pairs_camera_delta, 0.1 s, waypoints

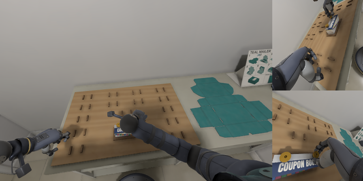R 0 187 643, 0 68 73, 40 -67 62, 18, tips 14 28 124, 23 63 126, 6 60 125, -10 43 56, -22 42 51. L -355 262 526, 0 68 73, -53 62 -57, 18, tips 17 -24 106, 17 -70 108, 6 -44 74, -10 -41 66, -21 -39 60. Base. Camera 1550, 0 -68 -73

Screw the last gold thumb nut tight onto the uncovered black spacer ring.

R: position x=-3 y=+1 z=+0 rotation rx=-0.1 ry=-0.2 rz=-0.5 grip=+5 thumb thumb_x=+1 thumb_y=-3 thumb_z=+0 index index_x=+0 index_y=+3 index_z=+0 middle middle_x=+0 middle_y=+3 middle_z=+0 ring ring_x=+0 ring_y=+0 ring_z=+0 little little_x=+1 little_y=-1 little_z=+1 | L: position x=-1 y=+0 z=+1 rotation rx=-0.1 ry=-0.6 rz=-0.7 grip=+1 thumb thumb_x=-1 thumb_y=+0 thumb_z=+0 index index_x=+0 index_y=+0 index_z=+0 middle middle_x=+0 middle_y=+0 middle_z=+0 ring ring_x=+0 ring_y=+0 ring_z=+0 little little_x=+0 little_y=+0 little_z=+0 | base forward=+0 left=+0 turn_left=+0.0
